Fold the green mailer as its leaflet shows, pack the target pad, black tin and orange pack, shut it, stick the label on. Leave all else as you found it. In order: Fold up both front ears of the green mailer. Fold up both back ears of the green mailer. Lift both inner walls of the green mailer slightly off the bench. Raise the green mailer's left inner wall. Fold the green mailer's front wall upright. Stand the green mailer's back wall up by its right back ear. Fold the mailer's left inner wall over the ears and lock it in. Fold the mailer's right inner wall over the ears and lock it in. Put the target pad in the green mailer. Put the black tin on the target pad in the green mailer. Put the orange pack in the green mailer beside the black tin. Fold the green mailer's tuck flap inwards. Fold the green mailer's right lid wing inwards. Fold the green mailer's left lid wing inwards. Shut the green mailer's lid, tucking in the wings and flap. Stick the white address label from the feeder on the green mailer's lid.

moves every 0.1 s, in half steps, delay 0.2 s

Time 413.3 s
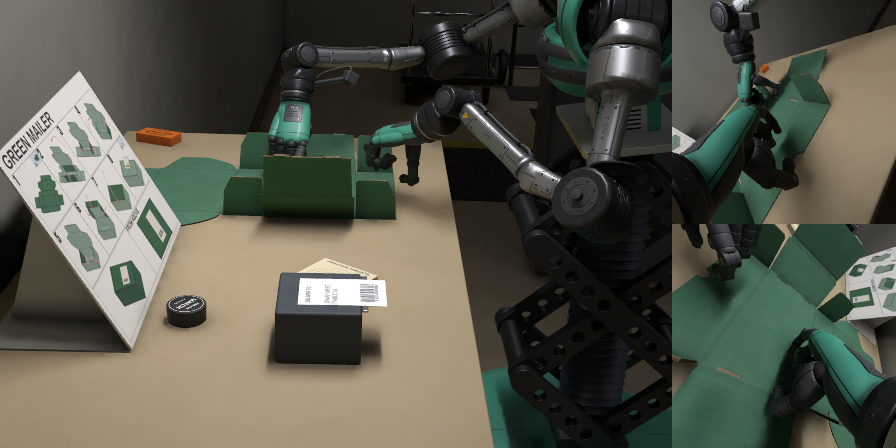C522 R485664708500599512486512402037t516514609i514588611m506543575r490540566l479539559e559616763 L527657683485598514575520437027t516482607i516424608m506456574r490460566l479461560e593631589

R507530525i500494503 L509500474504538499500
R507530523i501491503 L511502473504538499500
R505530515i501488502 L511502475502538502500
R504530509i501487502 L510502476502536502500
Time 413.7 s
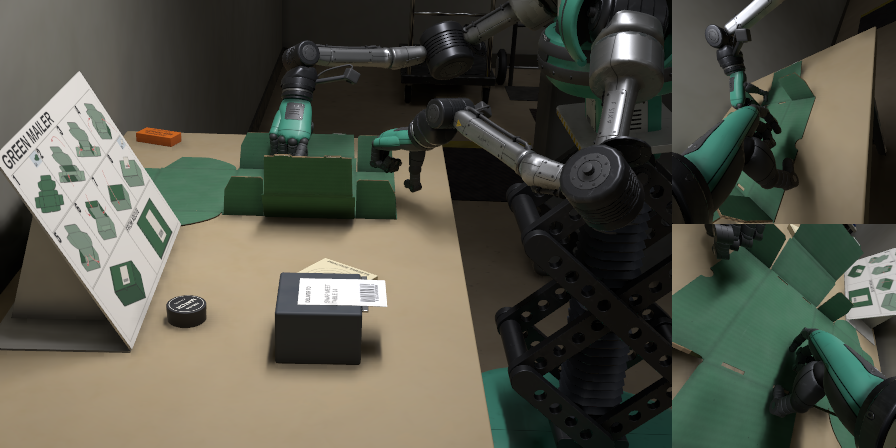C522 R485664710500599511486511402038t516514609i514590611m506543575r490540566l479539559e560617765 L530657678489597520553523418027t516482607i516424608m506456574r490460566l479461560e591618577

Ri501488502 L509502474502536500500
Ri501491502 L511502473504538499500
L509502474504538501500
L510500476502538502500
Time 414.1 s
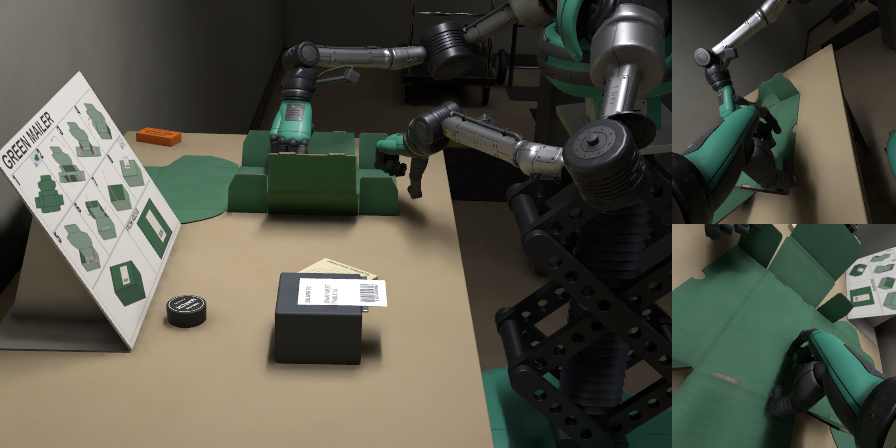C522 R485665710501599512486512402031t515514609i516577610m506543575r490540566l479539559e559617765 L533657672494597524529525407027t516482607i516424608m506456574r490460566l479461560e590608571

Ri500501503 L512500477502538502500
Ri499503503 L509500482504530501500
Ri499504503 L502500491
Ri499505503
